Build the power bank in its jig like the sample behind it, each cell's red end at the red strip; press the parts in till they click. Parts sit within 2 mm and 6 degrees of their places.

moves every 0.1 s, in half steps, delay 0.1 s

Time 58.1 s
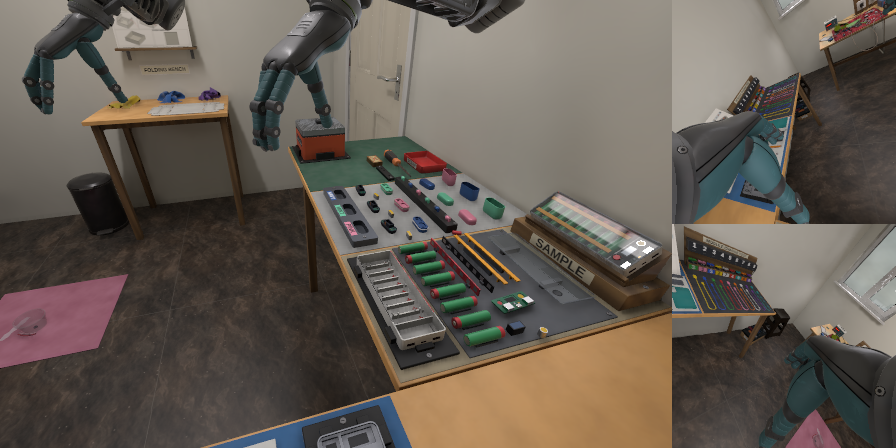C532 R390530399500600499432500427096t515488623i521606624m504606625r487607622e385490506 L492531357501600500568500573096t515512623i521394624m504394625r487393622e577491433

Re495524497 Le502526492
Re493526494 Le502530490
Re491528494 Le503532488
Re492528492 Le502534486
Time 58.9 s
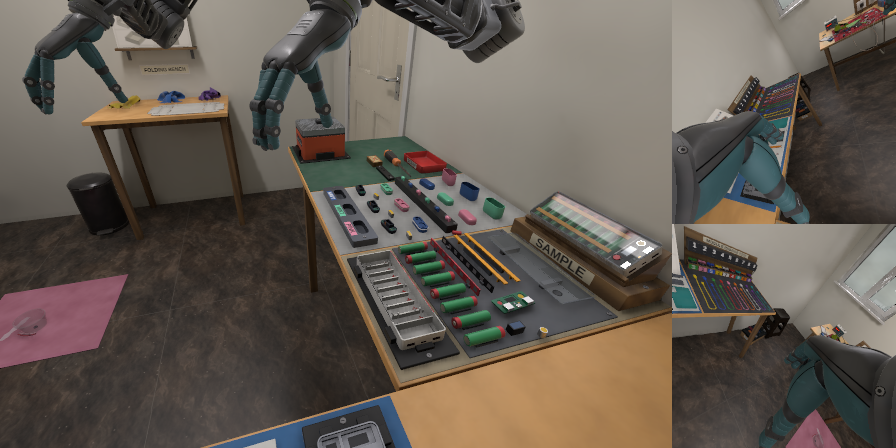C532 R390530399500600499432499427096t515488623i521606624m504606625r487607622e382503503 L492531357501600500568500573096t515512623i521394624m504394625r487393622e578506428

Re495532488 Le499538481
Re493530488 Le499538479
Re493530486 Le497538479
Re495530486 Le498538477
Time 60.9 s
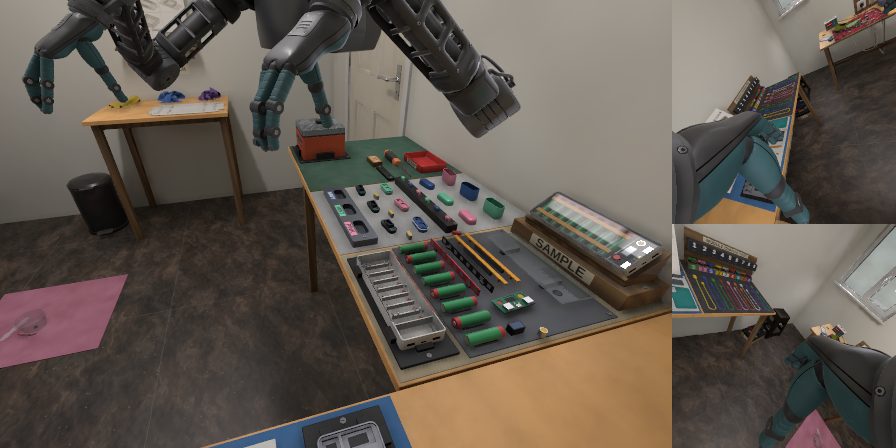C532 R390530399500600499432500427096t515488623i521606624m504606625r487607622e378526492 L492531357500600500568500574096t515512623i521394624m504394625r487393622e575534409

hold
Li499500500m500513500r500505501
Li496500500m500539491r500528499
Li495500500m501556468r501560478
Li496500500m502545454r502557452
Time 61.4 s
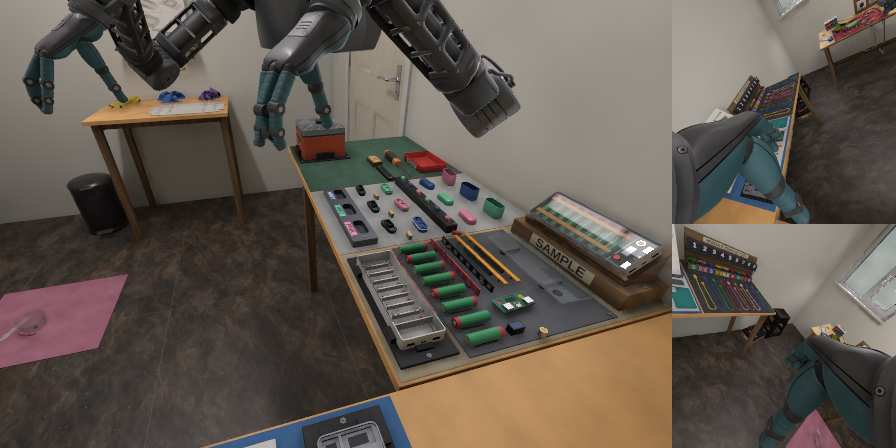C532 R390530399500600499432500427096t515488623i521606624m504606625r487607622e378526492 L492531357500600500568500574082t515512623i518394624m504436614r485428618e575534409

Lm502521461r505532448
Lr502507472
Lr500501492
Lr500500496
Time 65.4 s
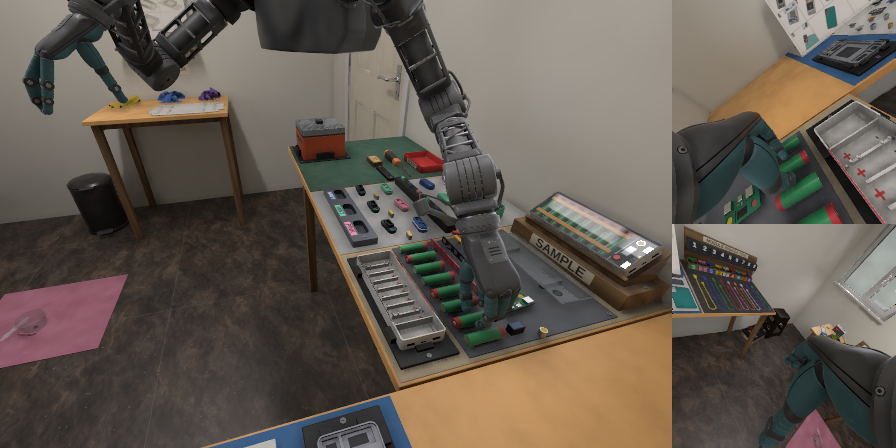C532 R390530399500600499432500427096t515488623i521606624m504606625r487607622e378526492 L563604340500600500472500596009t515470624i515436625m506457575r490460566e570545454

Lt501500500i499500500
L500502500t501496499i501504499m500500499r500500499
Lt501492498i501508498m500500497r500500497
Lt501489497i502511497
Li501509497m500500497r500500497
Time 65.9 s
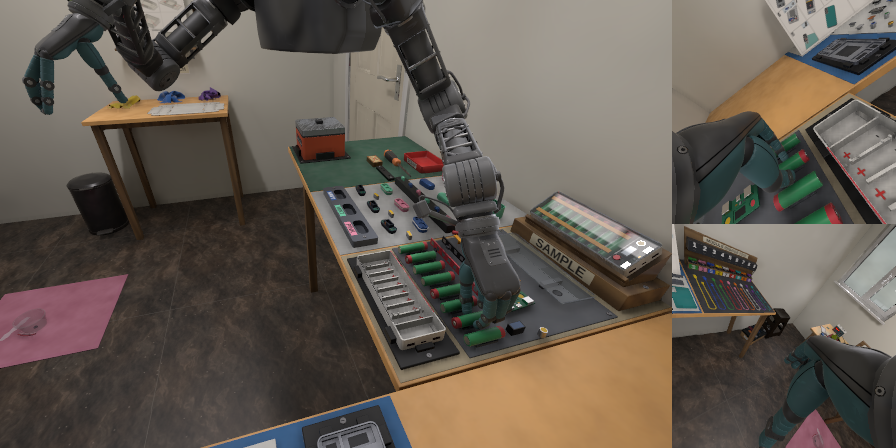C532 R390530399500600499432500427096t515488623i521606624m504606625r487607622e378526492 L563604340500600500472500596005t515468624i516439625m506456573r490460564e570545454

Lt501489497m500500497r500500497
L500498500i501509497m500500497r500500497
L500492500m500500497r500500497
L500486500m500500497r500500497
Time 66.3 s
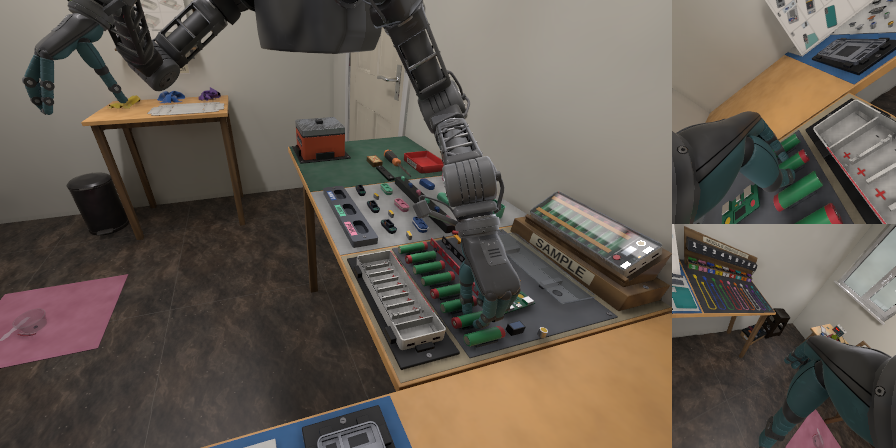C532 R390530399500600499432500427096t515488623i521606624m504606625r487607622e378526492 L563604340500600500472500596004t515467624i516440625m507456569r490460561e570545454

L500480500
L500474500m500500497r500499498
L498470500500504500500
L490472499502518500500m500500497r500499499
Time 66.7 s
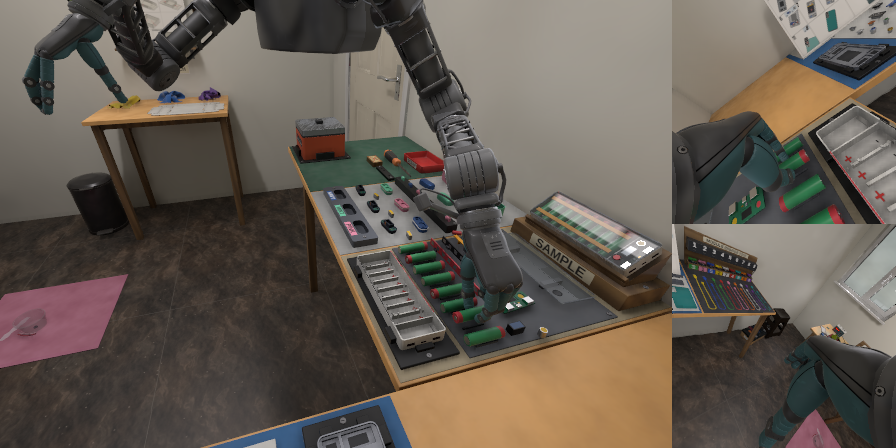C532 R390530399500600499432500427096t515488623i521606624m504606625r487607622e378526492 L562599340500600500473500596004t515467624i516440625m507456566r490459558e571544454

L484476500504538501500
L478482498504568501500m500499498r500499499
L473488499506590500500
L471494501506600500500
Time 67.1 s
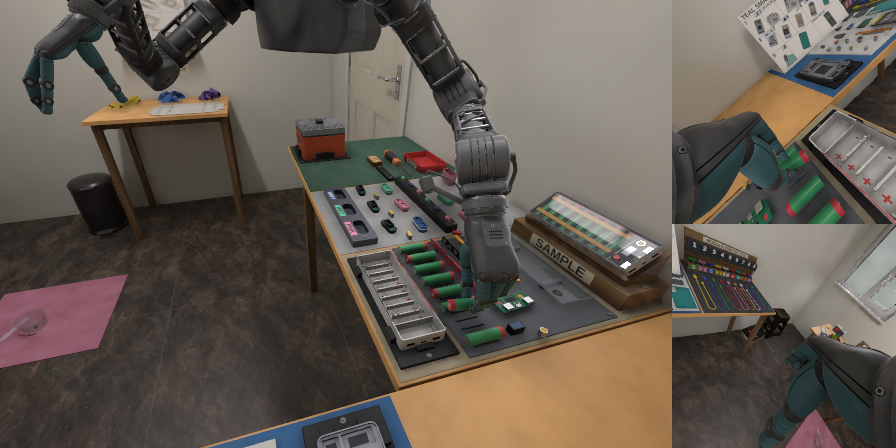C532 R390530399500600499432500427096t515488623i521606624m504606625r487607622e378526492 L558595340501600503510497600004t515467624i516440625m507455563r490458557e587531449

L471496499506600500500r499499499e571406417
L471498499504600499500e540432415
L469498500504600499500e507478425
L467500500505602497500e488504427
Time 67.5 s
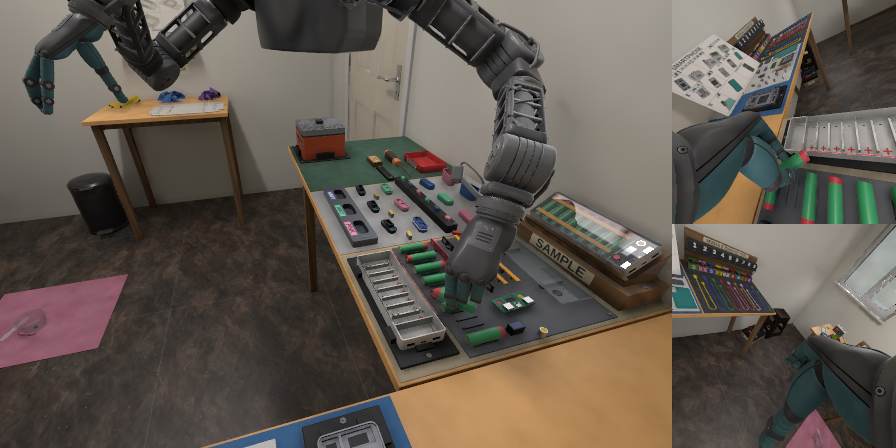C532 R390530399500600499432500427096t515488623i521606624m504606625r487607622e378526492 L552594340506600504574493567005t515467624i516440625m507455563r489457556e596518432

L465500501503604497500
L467500500501606496500
L471500501501606496500
L471502501500606494500
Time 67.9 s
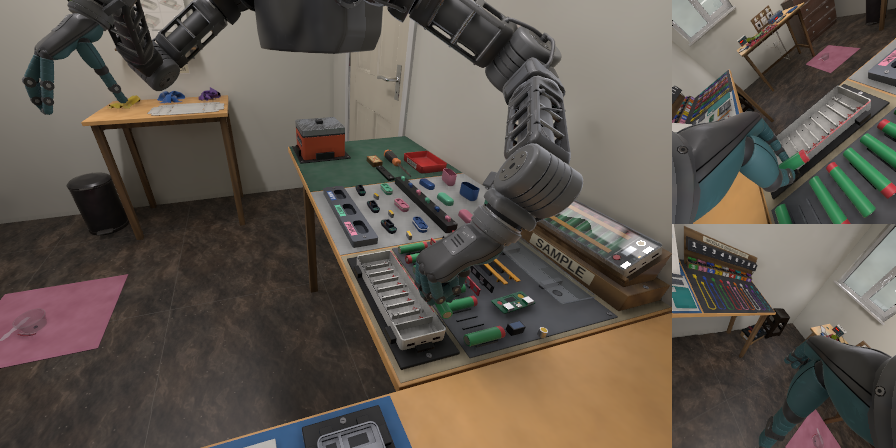C532 R390530399500600499432500427096t515488623i521606624m504606625r487607622e378526492 L545594340511599500599489496005t515467624i516440625m507455563r489457555e592516413

L468504502499604496500
L470506503497604495500e466472417
L474508504497604497500
L483510502497590497500
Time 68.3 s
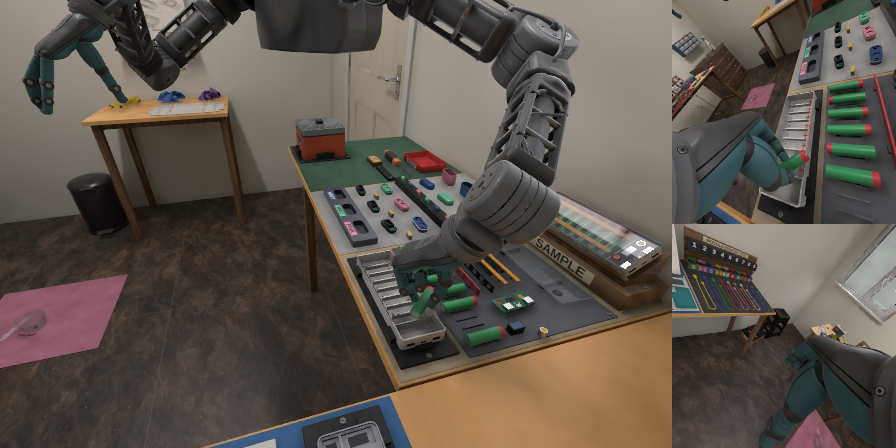C532 R390530399500600499432500427096t515488623i521606624m504606625r487607622e378526492 L539595341511599489567485427005t515467624i516440625m507455563r489457555e585511396

L487512501498570500500
L493512502498544500500
L498508501498520500500
L500502502500506500500
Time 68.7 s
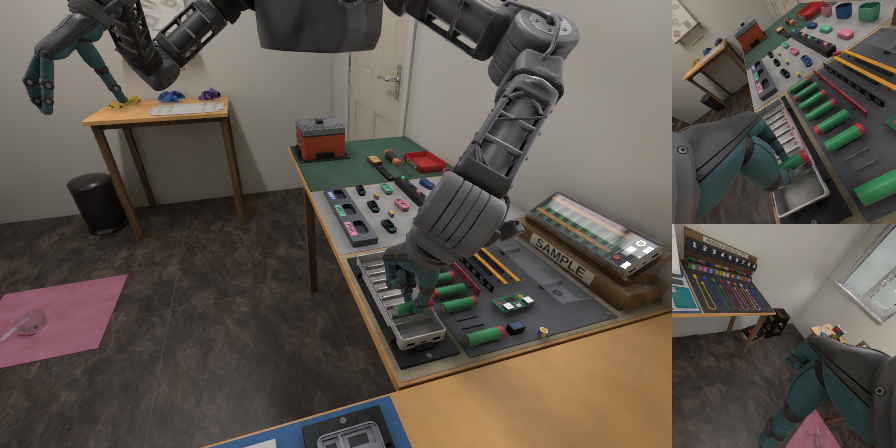C532 R390530399500600499432500427096t515488623i521606624m504606625r487607622e378526492 L536597341506599484529483406005t515467624i516440625m507455563r489457555e582512392

L500500500
hold
hold
hold
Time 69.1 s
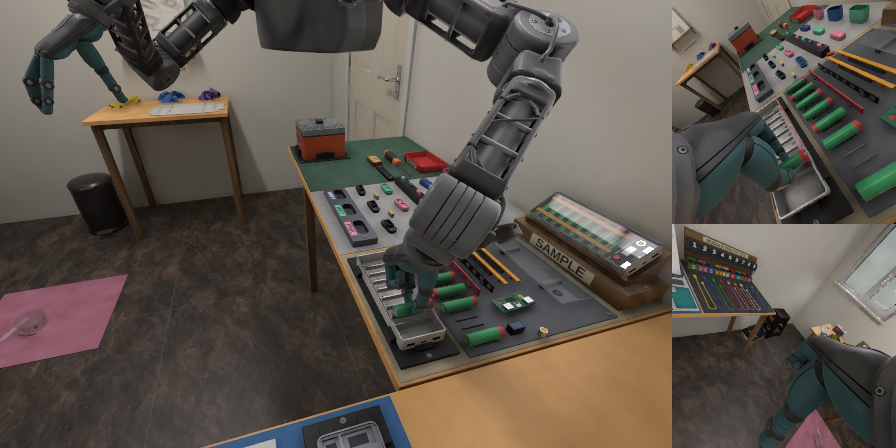C532 R390530399500600499432500427096t515488623i521606624m504606625r487607622e378526492 L536597341505599484527483405005t515467624i516440625m507455563r489457555e581512391

L497508497498504501500
L491514496498506501500
L493514496
L496510499t501492498i501507498
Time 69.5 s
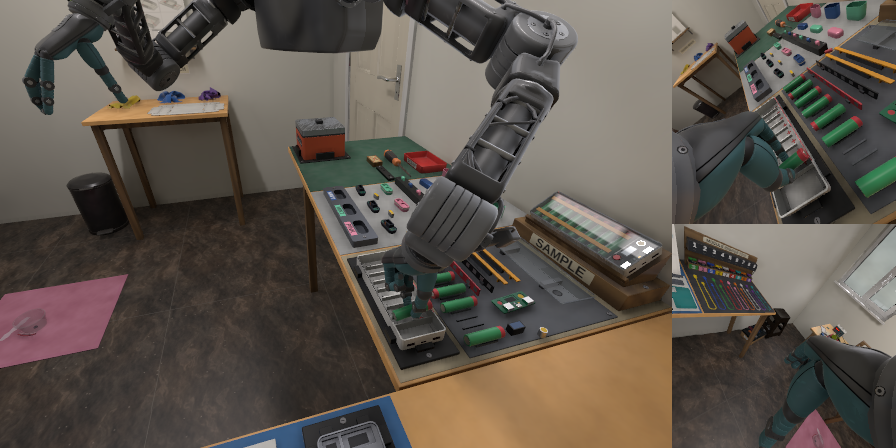C532 R390530399500600499432500427096t515488623i521606624m504606625r487607622e378526492 L535599340504598483525482405005t515467624i516440625m507455563r489457555e580514391

L502508500t500497499i500502499
Lt500501500i500499500
L500498500t500503500i500498500
L500494500t500502500
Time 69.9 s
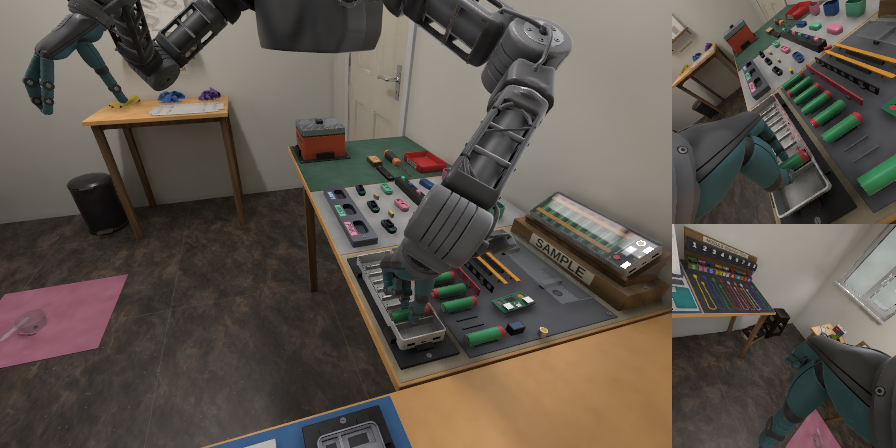C532 R390530399500600499432500427096t515488623i521606624m504606625r487607622e378526492 L535601340504598483525482405007t515468624i515438625m507455563r489457555e580514391

hold
Lt500501500m500500502r500501502
Li500499500m500501505r500502504
Lt500501500m500501504r501502506
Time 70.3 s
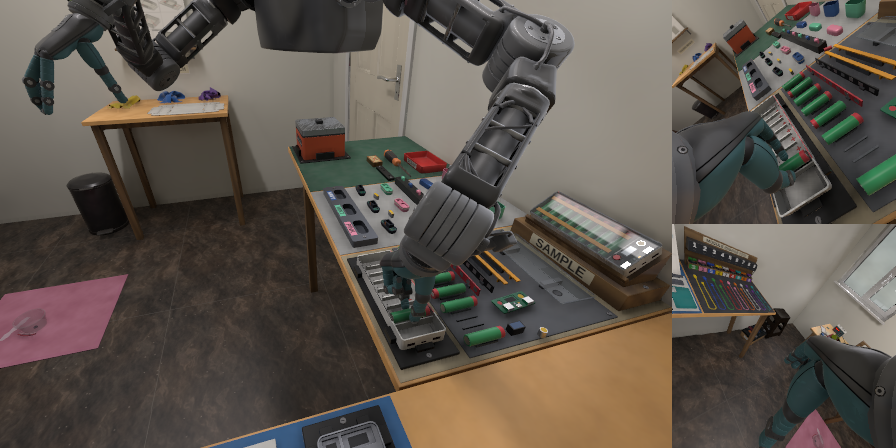C532 R390530399500600499432500427096t515488623i521606624m504606625r487607622e378526492 L535600340504598483525482405009t515470624i515437625m507455564r489458557e580514391

Lt500496500i500503500m499501510r501502509
L498494500504500501500
L498486500506498501500i500504500
L500486498505496503500t500497500i500504500
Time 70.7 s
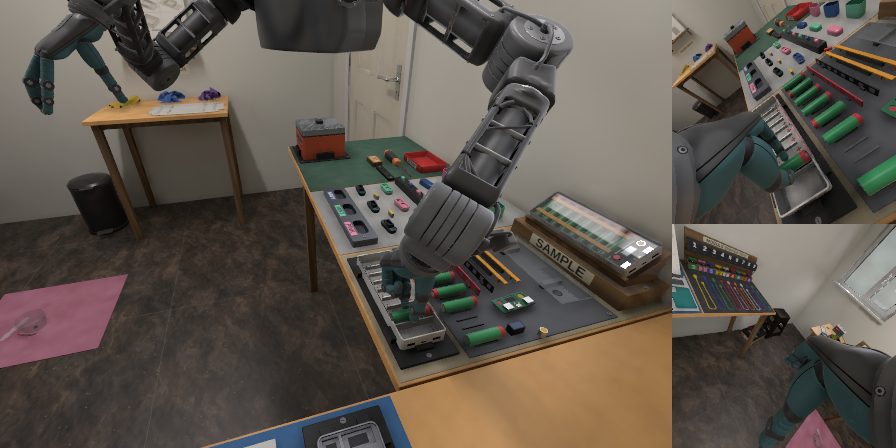C532 R390530399500600499432500427096t515488623i521606624m504606625r487607622e378526492 L535599340504599485525484405004t515467624i516439625m506457574r490460566e580514391

L500492498506496501500t500497500i500504500
L500498500504498501500
L498504501t500497499i501504499m500500499r500500499
L501510502t501484495i503516494m500500497r500500498
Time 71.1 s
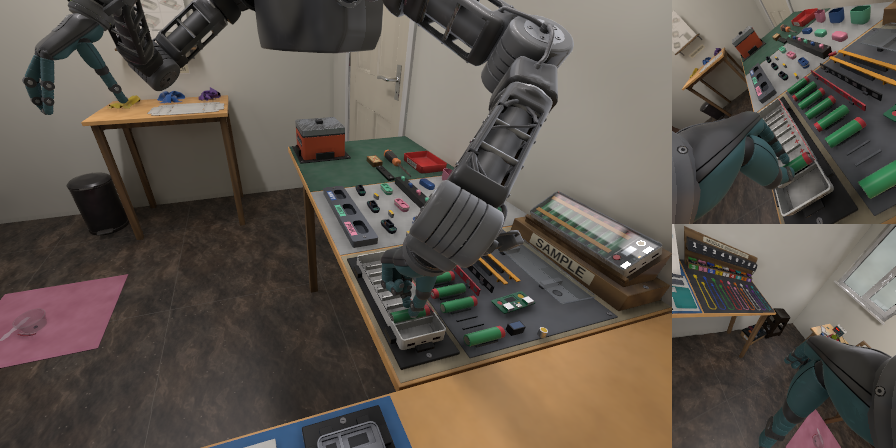C532 R390530399500600499432500427096t515488623i521606624m504606625r487607622e378526492 L535598340503599488528487405000t515464624i516443625m506457575r490460566e579514391

L500516500t500496499i501505499m500500499r500500499
L500520498t500499500m500500499r500499499
L500524498i500502499m500500499r500499498
L500526498m500500498
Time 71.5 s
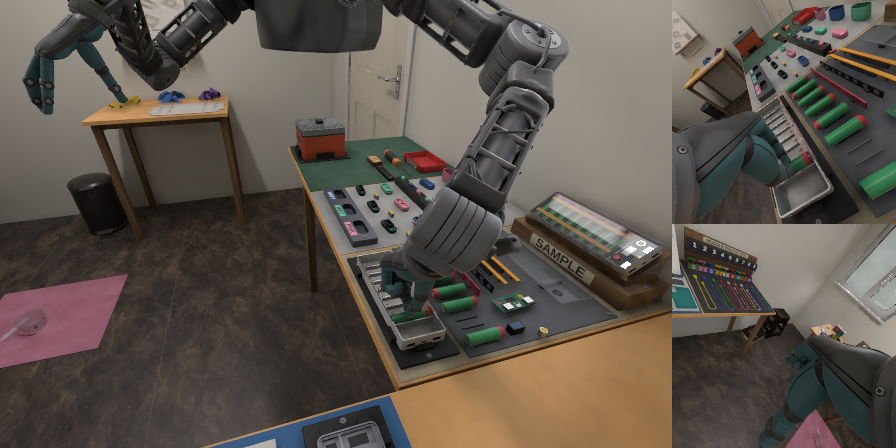C532 R390530399500600499432500427096t515488623i521606624m504606625r487607622e378526492 L535600340503599488528488405000t516459623i517446625m506457573r490460565e578516391

L500532498
L500532500m500500498r500500499
hold
hold
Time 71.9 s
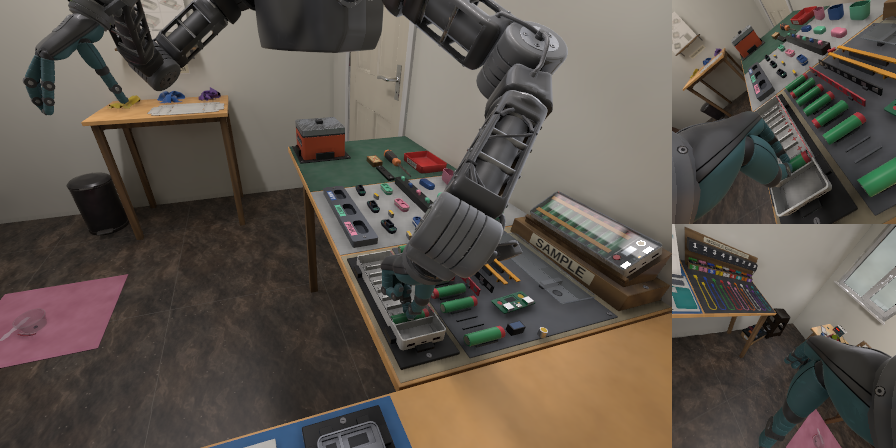C532 R391531399500600499432500427096t515488623i521606624m504606625r487607622e378526492 L535601340503599488527488405000t515459622i516444625m506456571r490459563e578516391

hold
L500516502
L504502501i500504499
L517482496i500501500
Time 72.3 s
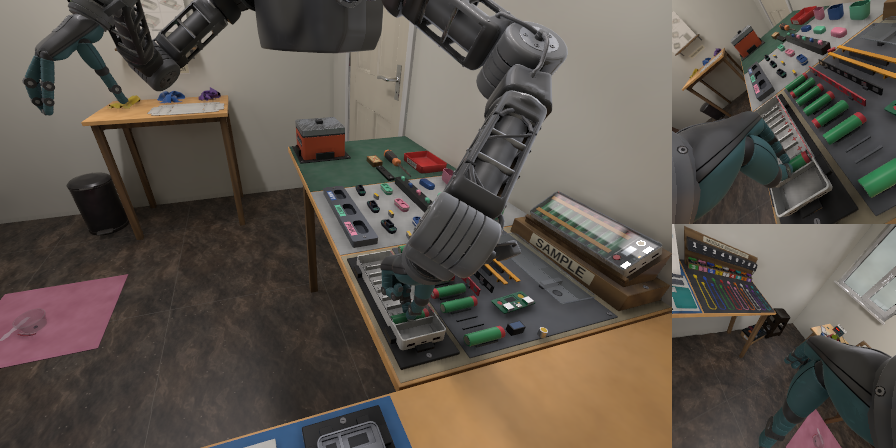C532 R390531399500600499432500427096t515488623i521606624m504606625r487607622e378526492 L535600340503599488527488405000t515460623i516445624m506456570r490459562e578516391

L538466487t500501500i500498500
L564468477502500500500t500507500i499492500m500500501r500500501
L581484473506500501500t500509501i499491501m500500502r500500502
L587496473510500502500t500509501m500500502r500500503
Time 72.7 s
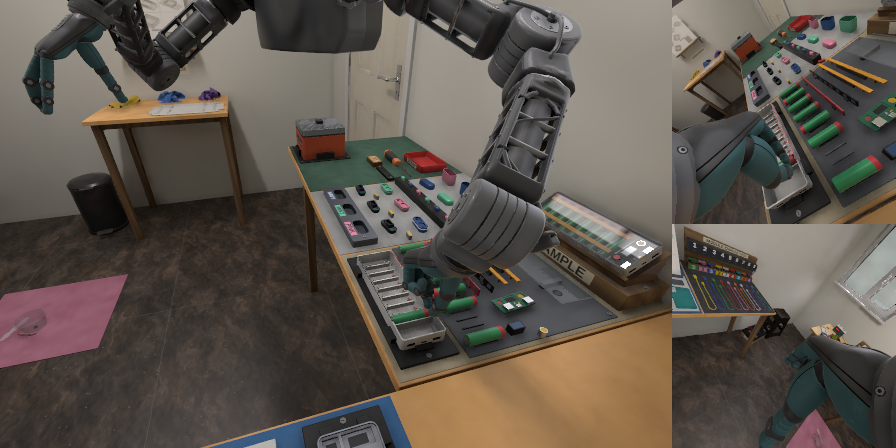C532 R390530399500600499432500427096t515488623i521606624m504606625r487607622e378526492 L548595336502599490528489405002t515465623i516439625m506456571r490459563e581510390

L584502472514500503500t500506501i499496501m500500502
L569508474512500503500m500500502
L548514481510500501500m500500502
L527516492r500501501
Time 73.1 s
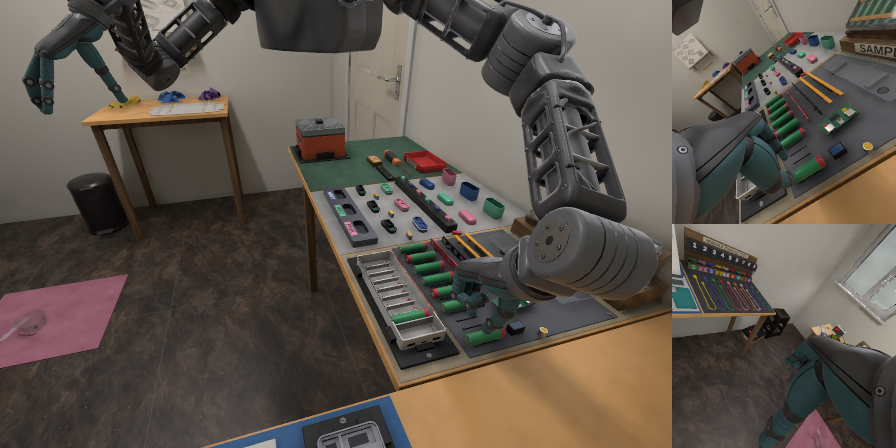C532 R390530399500600499432500427096t515488623i521606624m504606625r487607622e378526492 L563596331500600499528499404010t515471624i515436625m506456574r490459565e576513387

L509512496
L504506499500502500500
L500502500
hold
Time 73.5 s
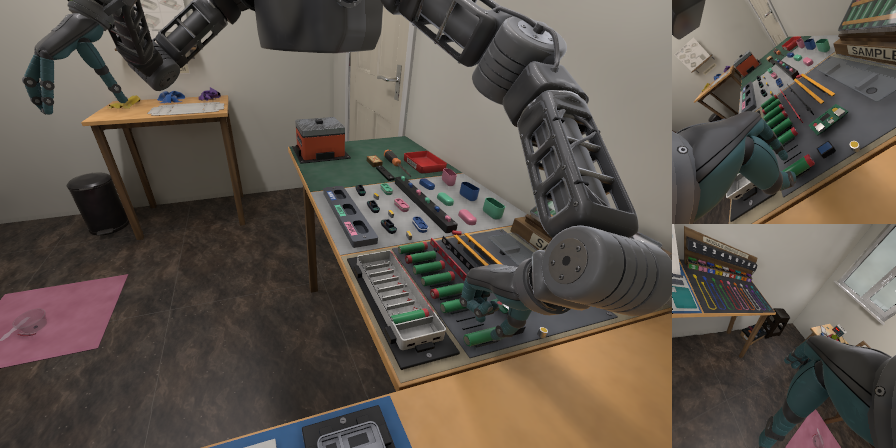C532 R390530399500600499432500427096t515488623i521606624m504606625r487607622e378526492 L564598331499600500527500404010t515471624i515435626m506456574r490460566e574514386

hold
hold
L500510500
L500520502
L499524504
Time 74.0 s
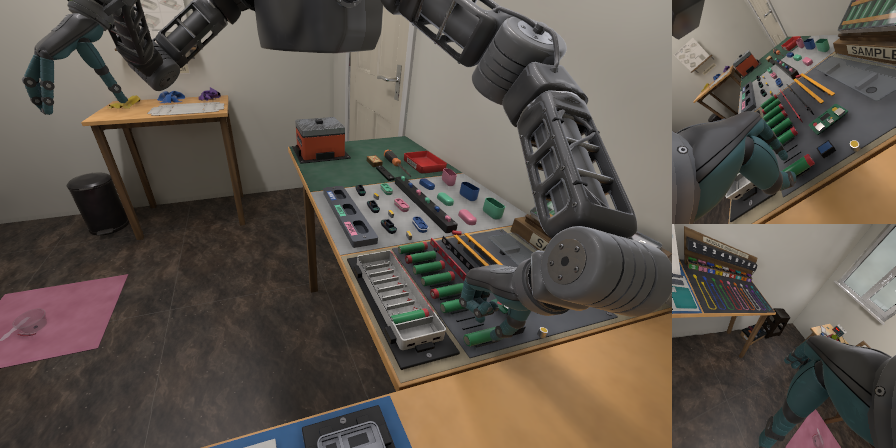C532 R390530399500600499432500427096t515488623i521606624m504606625r487607622e378526492 L564599331499600500527500404010t515471624i515435626m506456574r490460566e573515386

L500520502
L500514500
L500508498t500496500i501504500
L502506500
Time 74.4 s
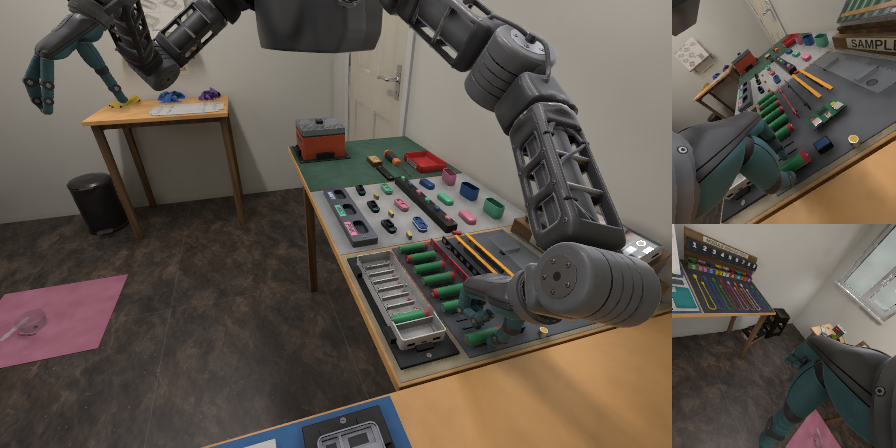C532 R390530399500600499432500427096t515488623i521606624m504606625r487607622e378526492 L564603331499600500528500404010t515471624i515435626m506456574r490460566e571517386

Lt500499500i500503499
L500502500t500496499i500506498m500500499r500499498
Lt501491498i501510497m500500497r500500497
Lt501490497r500500497
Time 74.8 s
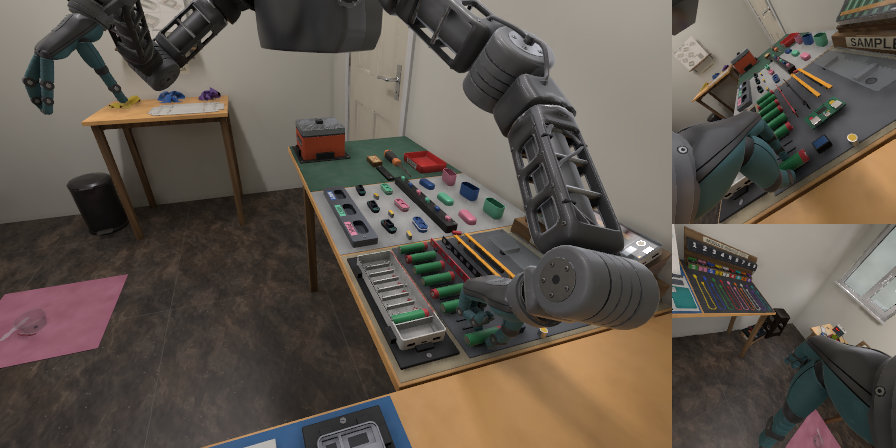C532 R390530399500600499432500427096t515488623i521606624m504606625r487607622e378526492 L564604332499600500527500404005t515468624i515439625m506456574r490460565e571518385

Lt501490497i502510497m500500497r500500497
L500500500m500500497r500500497
L500490500i502511497m500500497r500500497
L498476501m500500497r500500497
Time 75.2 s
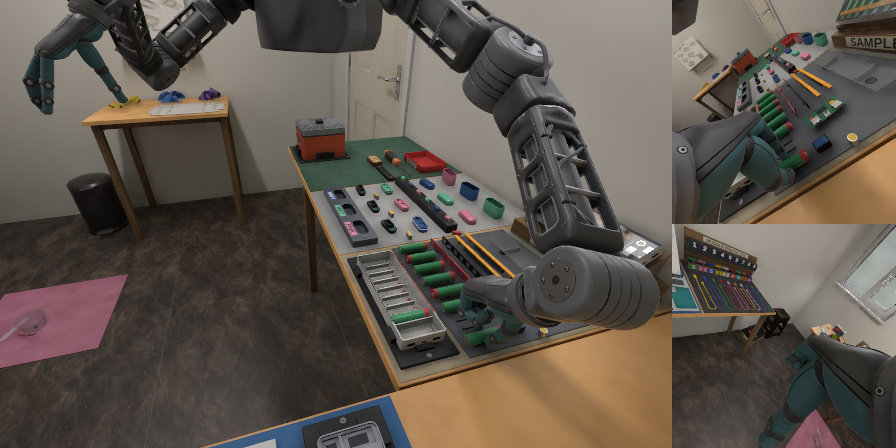C532 R390530399500600499432500427096t515488623i521606624m504606625r487607622e378526492 L564604331499600500527500404004t515467624i516439625m506456570r490460561e571517386

L488458505
L472448513500498500500m500500497r500499497
L441462528496498499500
L414482544488500497500i501510497m500500497e542466521
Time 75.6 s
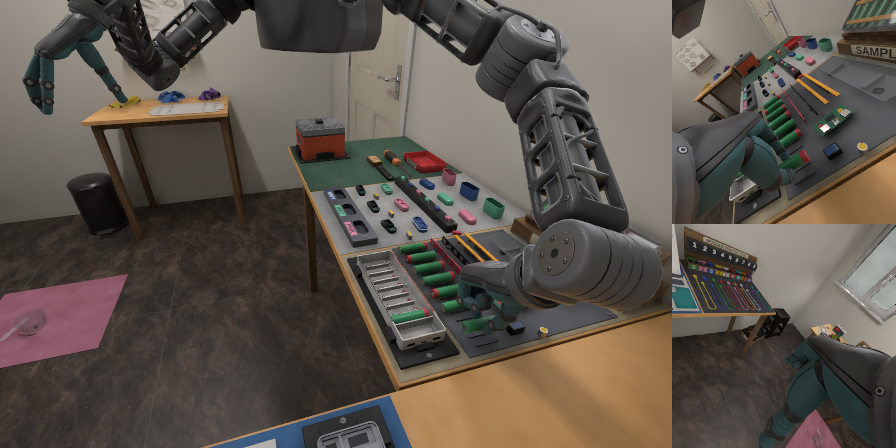C532 R390530399500600499432500427096t515488623i521606624m504606625r487607622e378526492 L559595333500600499528499404004t515467624i516440625m506456566r490459558e579511389

L402494551481500495500m500500497r500499499
L405500548475500494500
L424508538476500496500
L444514527480500497500m500499499r499499499
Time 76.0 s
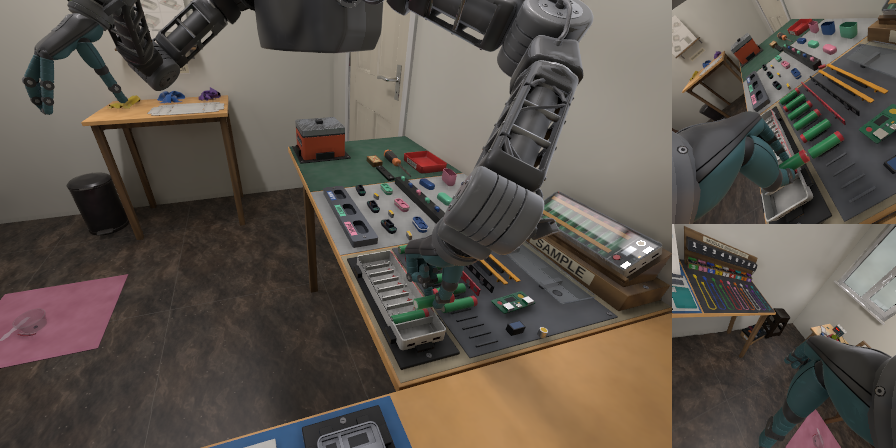C532 R390530399500600499432500427096t515488623i521606624m504606625r487607622e378526492 L540594343505598483527483405004t515467624i516440625m506456563r490458556e586506393

L467516514
L486512505496500499500
L498508500
hold
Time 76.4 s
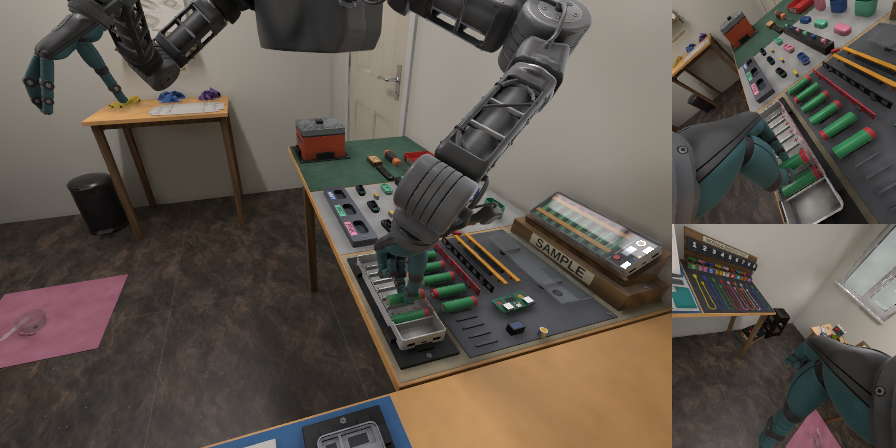C532 R390530399500600499432500427096t515488623i521606624m504606625r487607622e378526492 L534597345507597476526475407005t515467624i516440625m506455562r489457556e585507393

L500500500500498502500
hold
hold
hold
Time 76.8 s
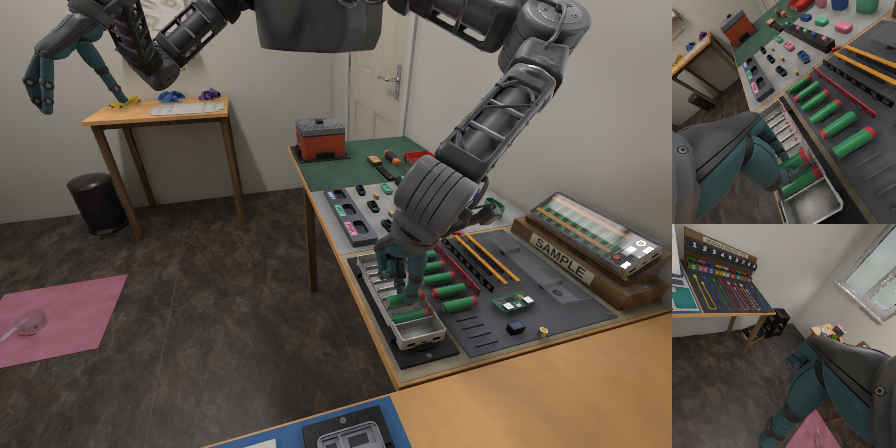C532 R390530399500600499432500427096t515488623i521606624m504606625r487607622e378526492 L534597345506597476527475407005t515467624i516440625m506455562r489457556e586507394

L500510502499496504500
L500518502498492508500
L501516502
L500510500t501493498i501508498
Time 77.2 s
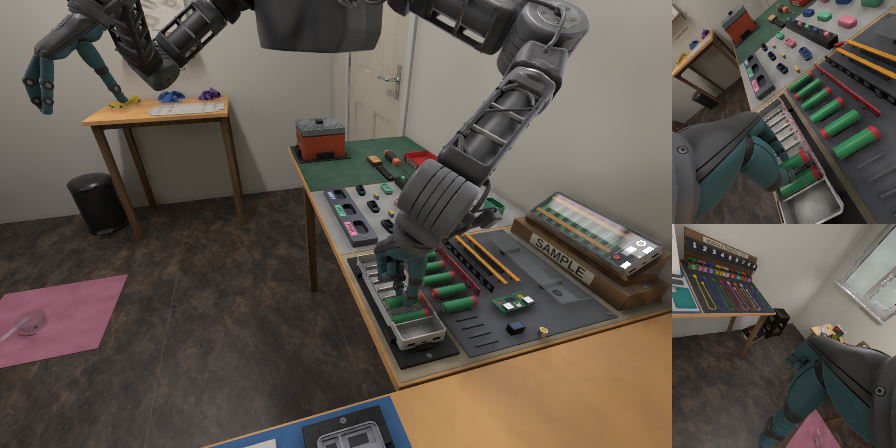C532 R390530399500600499432500427096t515488623i521606624m504606625r487607622e378526492 L534599345504597476532476408005t515467624i516440625m506455562r489457556e586509395

L499506498t500498499i500503499
Lt500501500i500499500
Lt500503500i500497500
L502496500
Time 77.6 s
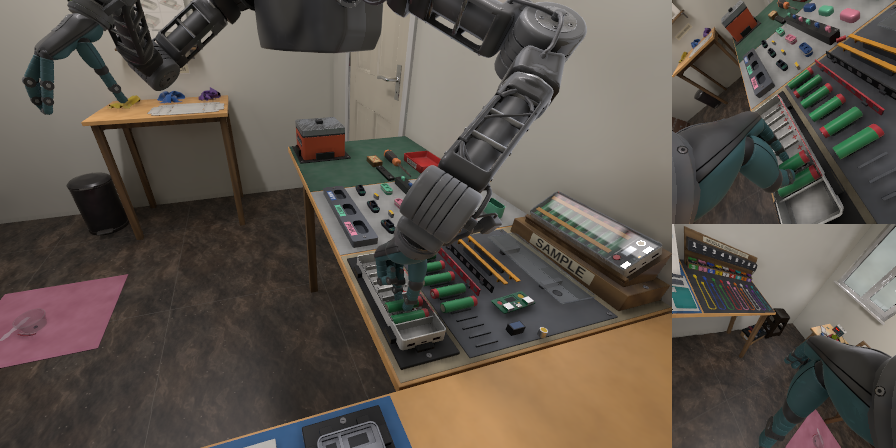C532 R390530399500600499432500427096t515488623i521606624m504606625r487607622e378526492 L533600345504597476532476408007t515468624i516438626m506455562r489457556e586510395

hold
L500498500i499498500m500500502r500502504
Lm500501507r501503506
Lt500501501m500501505r501502508
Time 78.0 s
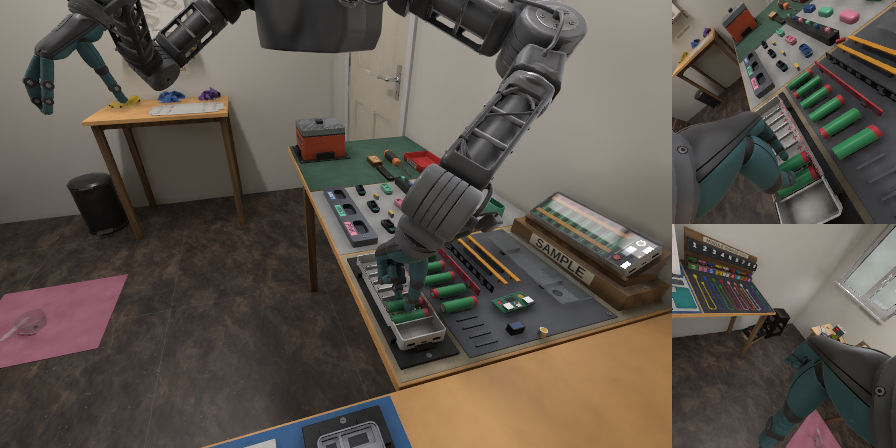C532 R390530399500600499432500427096t515488623i521606624m504606625r487607622e378526492 L534600345504597476532476408010t515470624i515436626m506455564r489459558e586509395

Lt500497501i501506500m500501509r501501507
L500494500504502499500
L500486500509504498500t500494500i501506500r500500502
L500486500511506499500t500494500i500505500
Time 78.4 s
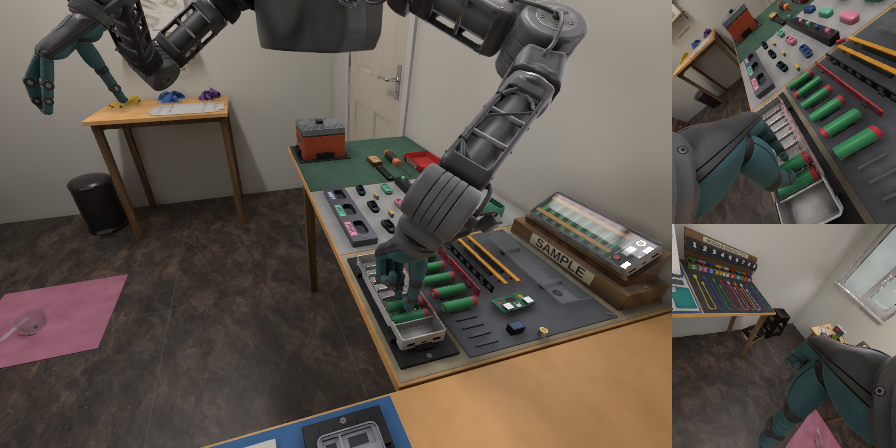C532 R390530399500600499432500427096t515488623i521606624m504606625r487607622e378526492 L534599345504597478531478407005t515468625i516440626m507457573r490460566e585509394

L500490500509504498500t501488496i502512496m500500499r500499499
L500498500506502500500t502476490i504524489m500500497r500500497
L500504500t499501500i499498500m500500501r500500501
L500512500r500500501
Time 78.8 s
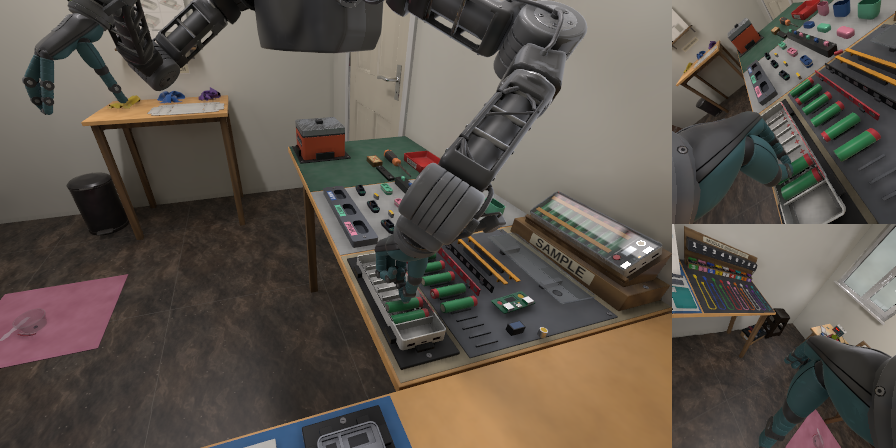C532 R390530399500600499432500427096t515488623i521606624m504606625r487607622e378526492 L534597346504599483528483406000t515458622i518449624m507457572r490460564e584510393

L500516500t500505502i499495502
L498520500t501502501i500498501
L500524498t501495498i501506498m500500498r500500499
L500528498m500500497r500500497
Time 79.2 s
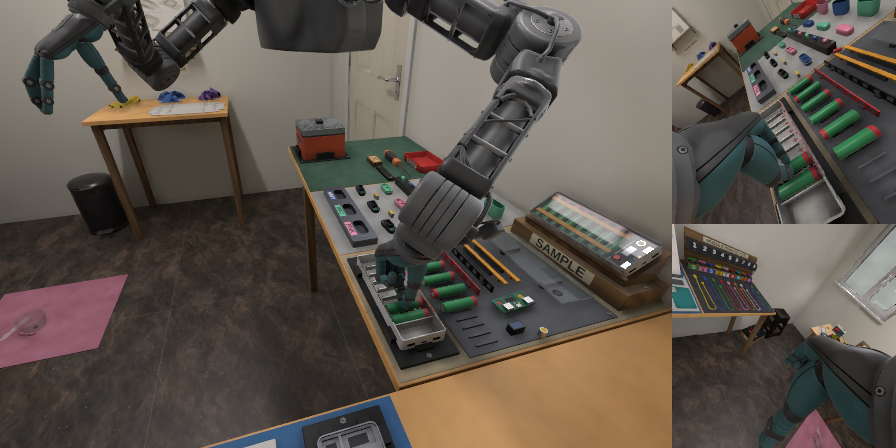C532 R391530399500600499432500427096t515488623i521606624m504606625r487607622e378526492 L533600345504599483528483406000t515462624i516444625m506457574r490460566e582512393

L500526498m500500497
L502528499i501505498m500500497r500500497
Lr500499498
hold
